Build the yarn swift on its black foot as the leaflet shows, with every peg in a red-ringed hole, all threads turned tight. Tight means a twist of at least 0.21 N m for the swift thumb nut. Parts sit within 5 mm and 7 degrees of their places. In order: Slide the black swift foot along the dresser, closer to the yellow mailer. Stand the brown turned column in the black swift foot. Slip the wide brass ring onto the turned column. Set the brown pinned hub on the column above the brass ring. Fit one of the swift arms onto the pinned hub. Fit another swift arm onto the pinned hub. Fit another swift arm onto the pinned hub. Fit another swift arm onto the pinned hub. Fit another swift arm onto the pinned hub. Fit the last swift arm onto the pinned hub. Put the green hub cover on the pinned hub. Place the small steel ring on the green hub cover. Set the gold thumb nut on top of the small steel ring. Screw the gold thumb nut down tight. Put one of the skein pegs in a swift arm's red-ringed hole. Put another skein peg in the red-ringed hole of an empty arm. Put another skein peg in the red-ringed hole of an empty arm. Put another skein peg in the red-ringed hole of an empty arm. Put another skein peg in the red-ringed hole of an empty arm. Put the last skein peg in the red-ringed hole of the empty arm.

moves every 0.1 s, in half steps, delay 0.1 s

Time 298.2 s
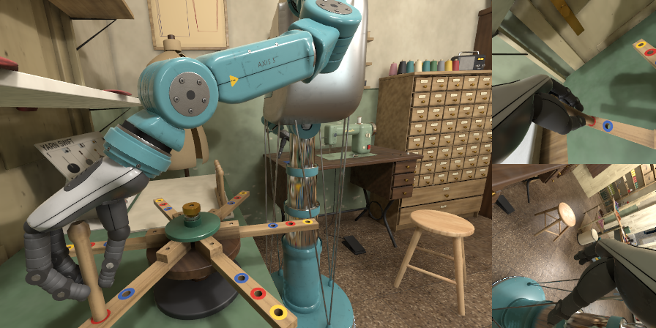C513 R553564539497596472600504503096t515488623i521606624m504606625e570476590 L457544303498600497589503545007t515464624i524441625m507443625e534474356

Lt500502500i500497500m500498500
L500500500t500504500i500496500m500496500
Lt500509500i500491500m500490500
Li500493500
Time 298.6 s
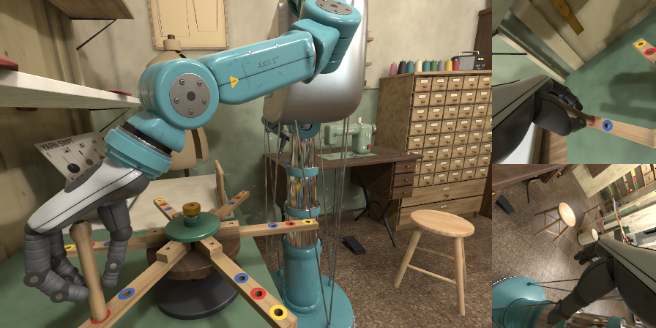C513 R553563539497596472600504503096t515488623i521606624m504606625e570476590 L457545303498600497589503545013t515467625i523438625m507441625e534474356

Lt500505500i500496500
hold
hold
hold
hold
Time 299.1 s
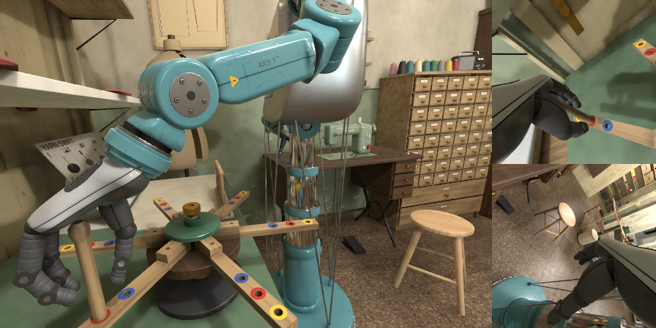C513 R553563539497596472600504503096t515488623i521606624m504606625e570476590 L457544303498600497589503545028t515475625i523432625m507432625e534474356

L494498510
L487494524t500501500i500499500m500499500
L480492549500502500500
L474490573500504500500
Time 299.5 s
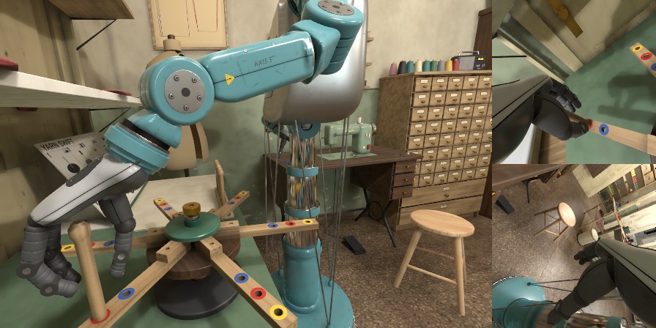C513 R553563539497596472600504503096t515488623i521606624m504606625e570476590 L455543309498600497589503545029t515475625i523431625m507431625e536475356

L477494593500508500500
L481498607502510500500
L486500613502512500500
L486500613502514500500
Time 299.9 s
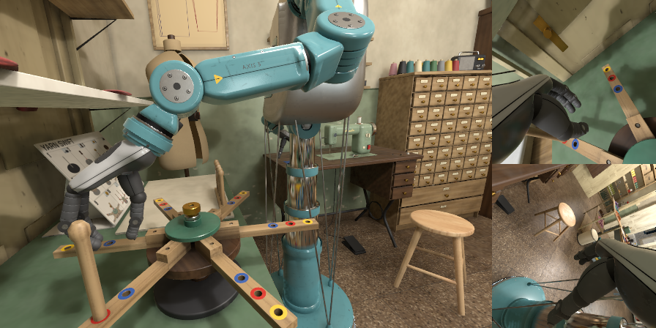C513 R553563539497596472600504503096t515488623i521606624m504606625e570476590 L451542330498600497592503539030t515475625i523431625m507431625e542479359

L488500612502514500500
L490500612502514498500
L496500612502514498500
L502500612502514500500
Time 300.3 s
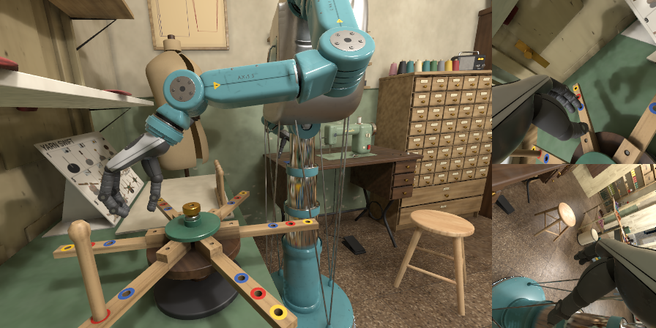C513 R553563539497596472600504503096t515488623i521606624m504606625e570476590 L449542351498600498595502531030t515475625i523431625m507431625e544484363

L510500612500514500500
L516500612500516498500
L523500609502516498500
L531502607502514500500
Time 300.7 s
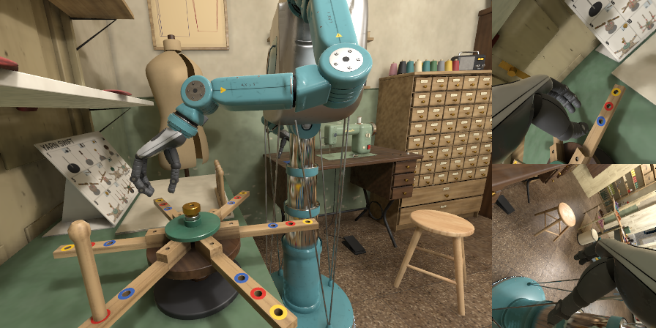C513 R553563539497596472600504503096t515488623i521606624m504606625e570476590 L451542375499600498598502520030t515475625i523431625m507431625e547489369

L539502605502514500500
L545500605502514498500
L551500600502514498500
L555500598500514498500
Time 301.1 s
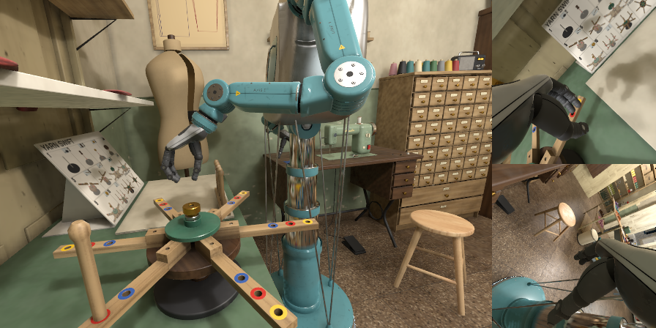C513 R553563539497596472600504503096t515488623i521606624m504606625e570476590 L460542397499600499599501510030t515475625i523431625m507431625e553493376

L557500596500514498500
L555500596502514498500
L551500586502512500500
L542500573500510500500
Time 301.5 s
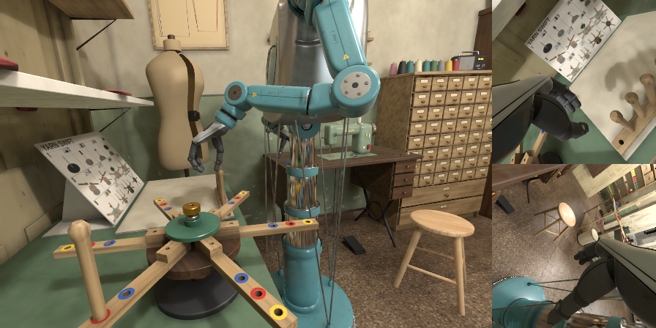C513 R553563539497596472600504503096t515488623i521606624m504606625e570476590 L472542417500600500600500500030t515475625i523431625m507431625e561496384

L532502551500508500500
L519500531
L508500514502502498500
L502500506
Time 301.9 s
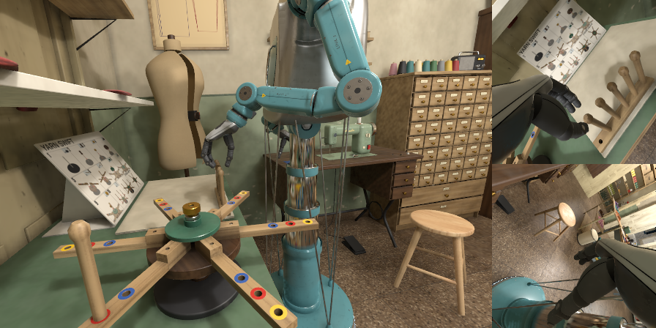C513 R553563539497596472600504503096t515488623i521606624m504606625e570476590 L478542427500600500600500496030t515475625i523431625m507431625e566497390

hold
hold
hold
L500512500
L500528500
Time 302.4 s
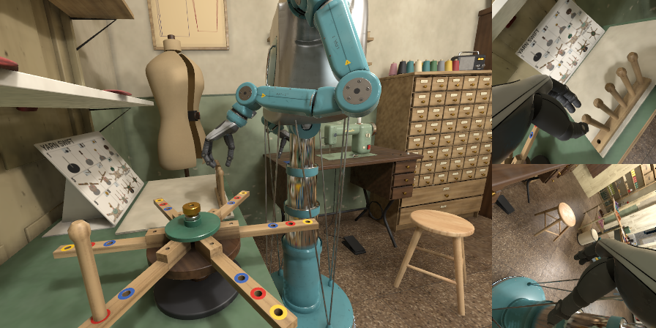C513 R553563539497596472600504503096t515488623i521606624m504606625e570476590 L478542428500600500600500495030t515475625i523431625m507431625e566497390

L500552502
L498572502t500496500i500502500m500502500
L500580500t500494500i500504500m500505500
L500574500i500504500
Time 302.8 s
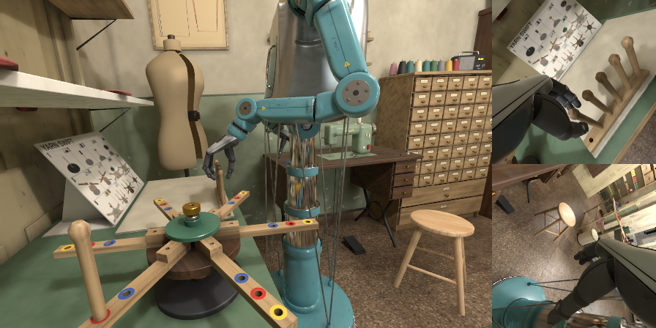C513 R553563539497596472600504503096t515488623i521606624m504606625e570476590 L478557428500600500600500495025t515472625i523432625m507433625e566498393

L500556500t500496500i500504500m500505500
L500534500t500500499m500501500
L500516500t500496499m500502500
Lt500499500i500502500
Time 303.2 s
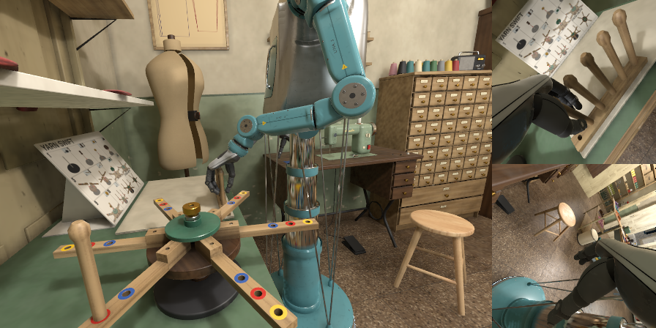C513 R553563539497596472600504503096t515488623i521606624m504606625e570476590 L478565428500600500600500495018t515469624i523436625m507436625e565499394

Lt500499500i500501500
Lt500495499i500503499m500503499
Lt500497500i500504500m500505500
hold
Lt500498501i500503501m500504501
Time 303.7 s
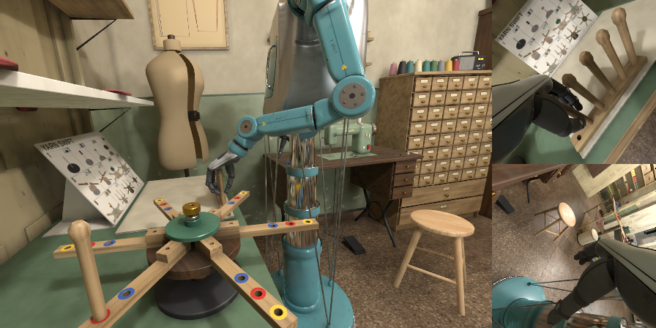C513 R553563539497596472600504503096t515488623i521606624m504606625e570476590 L478565428500600500600500495011t515465624i523439625m507440625e565499395

Lt500503500i500504500m500499500
Li500505500
Lt500502500i500506500
Lt500495499i500501499m500503499
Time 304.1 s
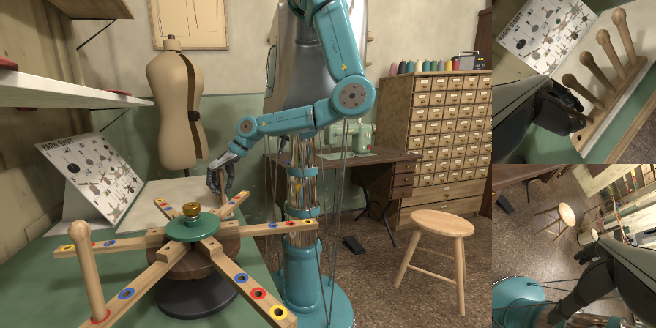C513 R553564539497596472600504503096t515488623i521606624m504606625e570476590 L478565428500600500600500495011t515467624i524443626m507441625e565499395

Lt501491498i500501498m500505498
Lt500499500i500503500m500502500
Lt500499499i500502500
Lt500494498i499504499m499504498
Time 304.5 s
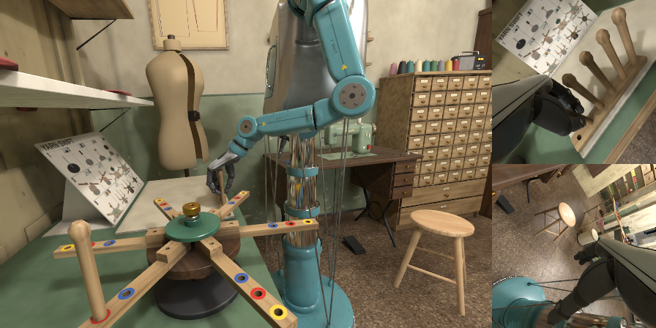C513 R553563539497596472600504503096t515488623i521606624m504606625e570476590 L478565428500600500600500495007t516466624i524447626m507441625e565499395

Lt500489497i499504498m499505498
Lt500489497m499505498
Lt500494498i500501499m500504498
Li500501500
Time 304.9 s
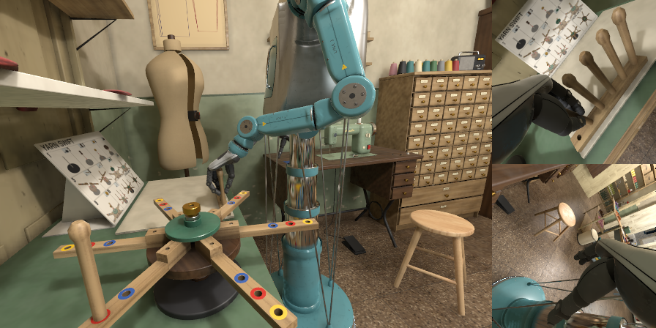C513 R553563539497596472600504503096t515488623i521606624m504606625e570476590 L478565428500600500600500495004t516464624i523449624m506441625e565499395

Lt499495499
hold
hold
Lt499493498m500506498
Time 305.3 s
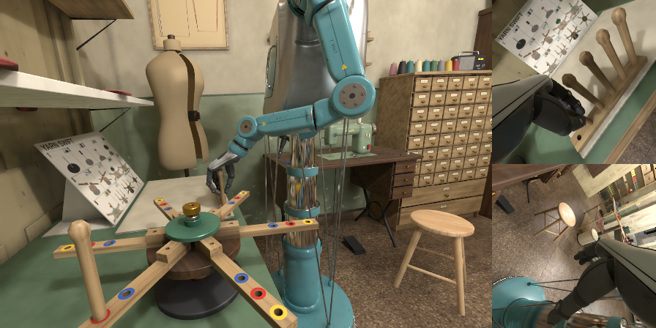C513 R553563539497596472600504503096t515488623i521606624m504606625e570476590 L478565428500600500600500495004t516464624i524449625m506441625e565499395

L500494500
L500486500t500492498i499502500
L500474500m499507497
L500464498i499502499e499494484
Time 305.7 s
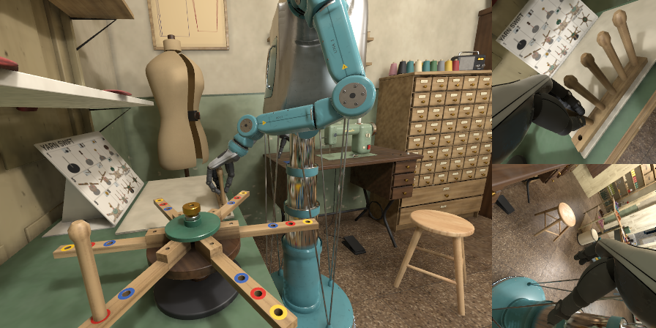C513 R553563539497596472600504503096t515488623i521606624m504606625e570476590 L478563428500600500600500495004t515464624i523449625m507441626e566499394

L494454486
L481444467500498500500t499493498i500501499
L468442443498496500500
L460448423498494500500
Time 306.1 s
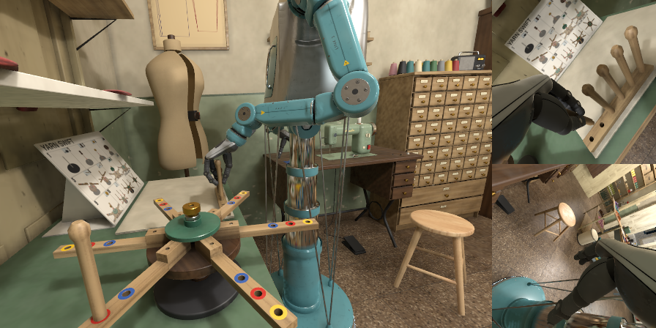C513 R553564539497596472600504503096t515488623i521606624m504606625e570476590 L476554425500600500600500496004t515464624i523449625m506441625e565497389

L453456413500492500500
L453460409500492500500
L451460410500492500500
L451464410500492500500
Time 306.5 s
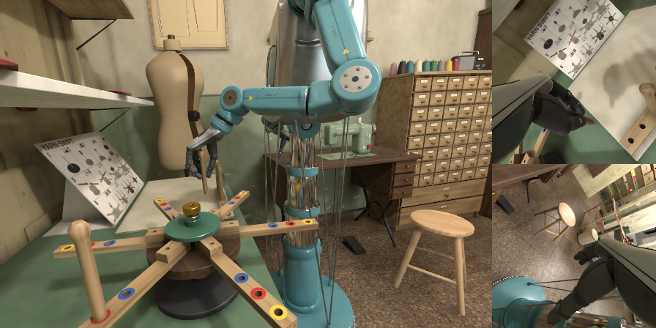C513 R553564539497596472600504503096t515488623i521606624m504606625e570476590 L467544407500600500600500501004t515464624i523449625m506441625e558494378

L451468408500492500500t499492497
L451472406500492500500
L451476406500492500500
L449482406500492500500m500508497
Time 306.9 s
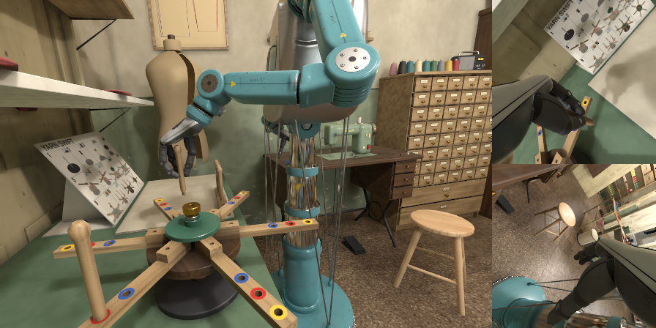C513 R553563539497596472600504503096t515488623i521606624m504606625e570476590 L456537388500600500600500507003t515464624i523449625m506441625e551488369

L449486406500492500500t499491497m500508496
L449490404500492500500t499490497i499502499
L449494404498492502500
L449500404498492502500
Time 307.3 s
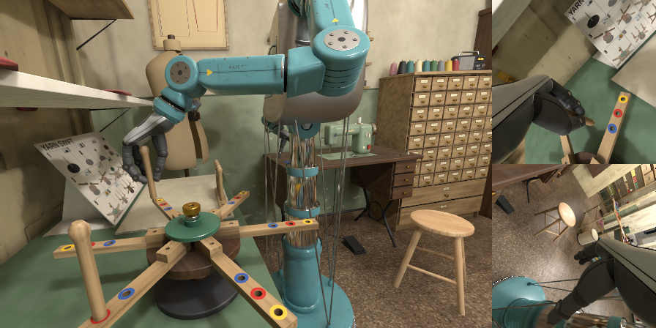C513 R553563539497596472600504503096t515488623i521606624m504606625e570476590 L446534368500600501599499512003t515464624i523450624m506442625e541483362

L449504406500492500500i500501500
L449506406500494500500
L455506413498494500500
L464510429498494502500
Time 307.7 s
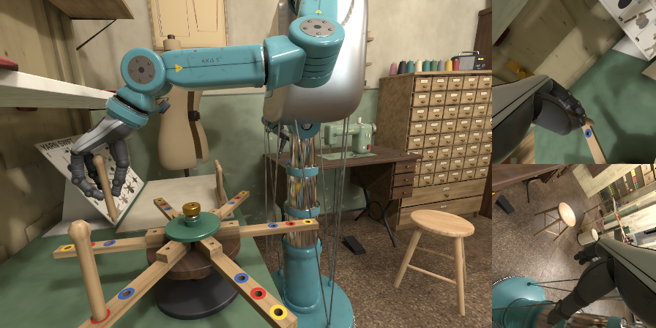C513 R553563539497596472600504503096t515488623i521606624m504606625e570476590 L435535347500600501598500518003t515464624i523449625m506441625e529478361

L474514453498496502500
L487520478
L496518494
L500510498
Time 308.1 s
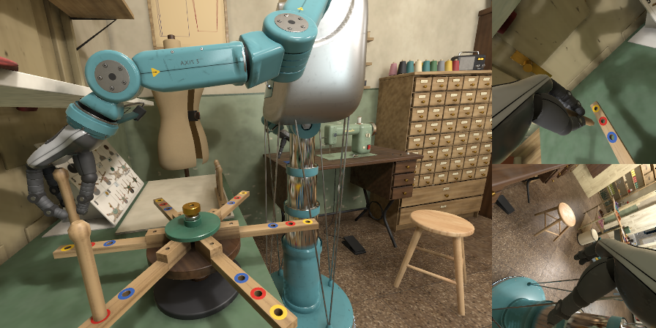C513 R553563539497596472600504503096t515488623i521606624m504606625e570476590 L429538336500600500598500520003t515464624i523449625m506441625e519476363

L500504500
hold
hold
hold
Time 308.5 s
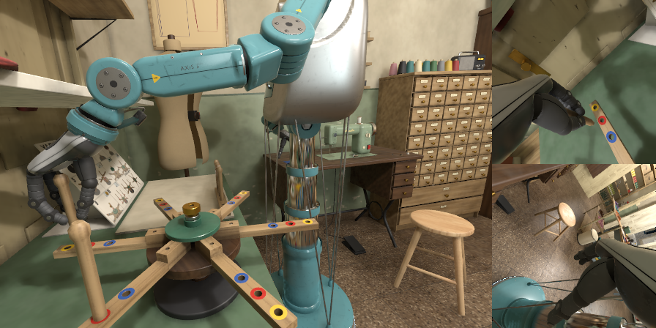C513 R553563539497596472600504503096t515488623i521606624m504606625e570476590 L429539336500600500598500520003t515464624i523449625m506441625e519476364

L500502510
L499504520498500500500
L499506526496500502500
L497506524496500502500
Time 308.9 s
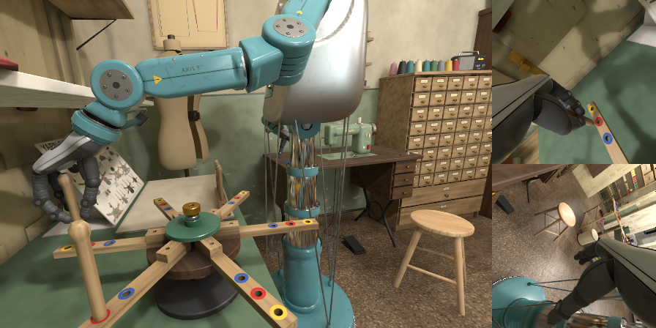C513 R553563539497596472600504503096t515488623i521606624m504606625e570476590 L428540339499600498598501520003t515464624i523449625m506441625e520478364

L498504514
hold
L500500500
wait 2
L500500500
L500504500
